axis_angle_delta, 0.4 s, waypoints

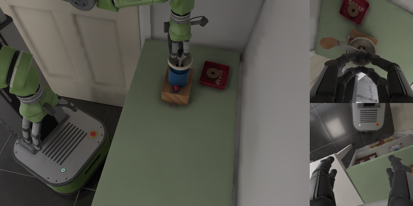R 375 -107 235, 0 0 -100, 0 100 0, 126, tips 18 -74 147, 18 74 147, -18 74 147, -18 -74 147. L 539 334 229, 0 0 -100, 66 -75 0, 18, tips 20 18 145, 18 -17 145, -18 -4 143, -18 4 143. Base. Camera 824 -256 918, -29 45 -84, 85 53 0

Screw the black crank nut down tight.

right position: -0.2 -0.1 0.0; rotation: 0.50 -0.87 -0.01 0.2
left position: -0.4 0.0 0.2; rotation: -0.02 0.02 -1.00 6.9; gripper: 0.3; thumb: -0.2 -3.5 -2.1; index: 0.0 4.8 -3.6; middle: 0.0 4.2 -3.7; ring: 0.0 -4.2 -3.7
base: 0.0 0.0 0.0
